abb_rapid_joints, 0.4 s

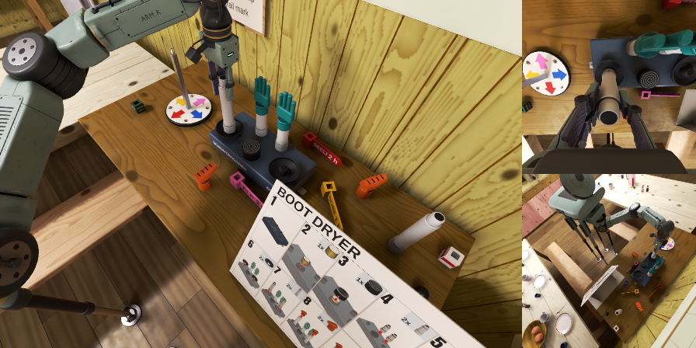R joints -36 110 81 70 -105 -105 -26, 812 -15 225, 1 1 -100, -21 -98 -1, 32. Torso joints 601. Base. Camera 406 -424 647, 47 32 -82, 59 -81 2
MoveAbsJ [-35.8,109.8,80.6,70.0,-105.5,-105.2,-25.9], vmax, fine, tool0;
g_MoveTo 31.6;
Set_torso [600.8];
Set_base [0.0,0.0,0.0];

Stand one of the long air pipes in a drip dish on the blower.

MoveAbsJ [-36.1,108.0,81.3,71.3,-104.7,-104.0,-26.4], vmax, fine, tool0;
g_MoveTo 21.0;
Set_torso [600.0];
Set_base [0.3,-0.1,0.0];
